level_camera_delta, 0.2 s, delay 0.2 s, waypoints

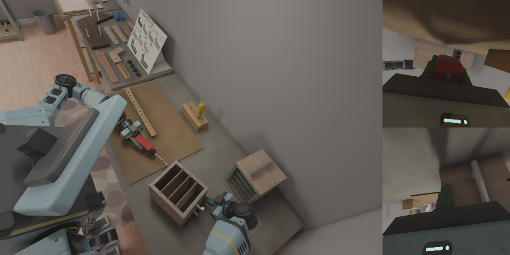R 166 878 268, -54 70 46, -66 0 -76, 0. L -147 886 541, 72 32 -62, 65 0 76, 42. Base. Camera 944, 9 79 60, 99 -11 0

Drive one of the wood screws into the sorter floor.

R500500500500500499501 L507499493500500500490 B500500500
